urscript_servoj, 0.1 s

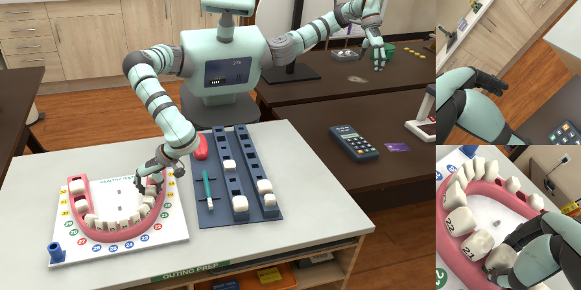R joints 119 53 -123 65 -118 113 -83, 620 -364 73, 0 -1 -100, -29 -96 1, 26, tips 12 19 104, 17 57 106, 4 58 105. L joints 100 124 -55 116 135 -92 51, 417 415 293, 0 0 -100, -100 0 0, 81, tips 13 10 103, 18 -89 104, 3 -90 105. Torso joints 149. Base. Camera 1347 -363 733, -79 21 -58, 26 97 0
servoj([2.0792, 0.9190, -2.1461, 1.1365, -2.0532, 1.9783, -1.4501]) # right
rq_move(173) # right
set_thumb([0.012, 0.019, 0.104]) # right
set_index([0.017, 0.057, 0.106]) # right
set_middle([0.004, 0.058, 0.105]) # right
servoj([1.7507, 2.1626, -0.9653, 2.0268, 2.3605, -1.6067, 0.8929]) # left
rq_move(0) # left
set_thumb([0.013, 0.010, 0.103]) # left
set_index([0.018, -0.089, 0.104]) # left
set_middle([0.003, -0.090, 0.105]) # left
set_torso([0.149])
set_base([0.000, 0.000, 0.0000])

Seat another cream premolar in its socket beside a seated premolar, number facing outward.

servoj([2.0517, 0.9136, -2.1371, 1.1333, -2.0524, 1.9578, -1.4287]) # right
rq_move(219) # right
set_thumb([0.015, 0.041, 0.098]) # right
set_index([0.017, 0.041, 0.101]) # right
set_middle([0.004, 0.051, 0.103]) # right
servoj([1.7498, 2.1586, -0.9642, 2.0252, 2.3590, -1.6084, 0.8955]) # left
set_base([0.000, 0.000, -0.0001])
